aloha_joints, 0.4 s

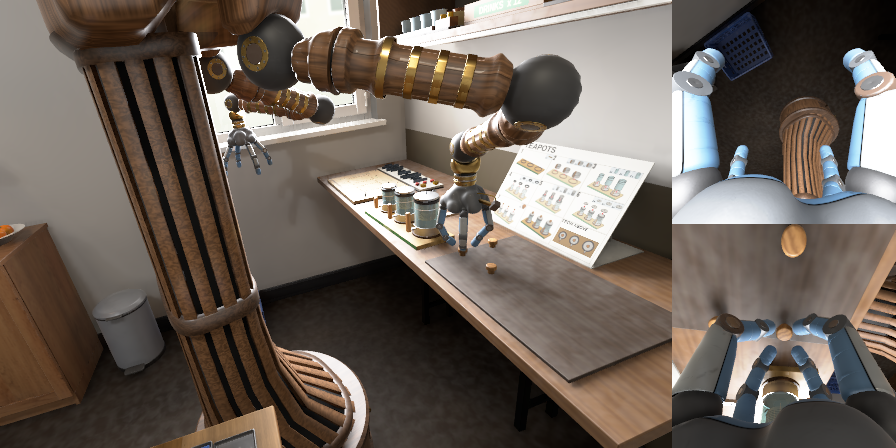R joints 55 78 -117 109 69 -69 -68, 585 -259 58, 0 0 -100, -62 78 0, 41, tips 0 -30 179, 30 0 179, 0 30 179, -30 0 179. L joints 8 68 92 121 -69 -100 56, 267 687 209, 0 0 -100, 100 7 0, 195, tips 0 110 179, 110 0 179, 0 -110 179, -110 0 179. Torso joints 392. Base. Camera -200 -908 570, 45 80 -39, 84 -52 -12
[0.139, 1.183, 1.611, 2.118, -1.210, -1.737, 0.983, 1.00, 0.000, 0.110, 0.179, 0.110, 0.000, 0.179, 0.000, -0.110, 0.179, -0.110, 0.000, 0.179, 0.957, 1.366, -2.035, 1.904, 1.200, -1.210, -1.180, 0.21, 0.000, -0.030, 0.179, 0.030, 0.000, 0.179, 0.000, 0.030, 0.179, -0.030, 0.000, 0.179, 0.392, 0.000, 0.000, 0.000]

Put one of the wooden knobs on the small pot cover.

[0.139, 1.183, 1.611, 2.118, -1.210, -1.737, 0.983, 1.00, 0.000, 0.110, 0.179, 0.110, 0.000, 0.179, 0.000, -0.110, 0.179, -0.110, 0.000, 0.179, 0.949, 1.344, -2.050, 1.882, 1.179, -1.199, -1.182, 0.21, 0.000, -0.030, 0.179, 0.031, 0.000, 0.179, 0.000, 0.031, 0.179, -0.030, 0.000, 0.179, 0.392, 0.000, 0.000, 0.000]
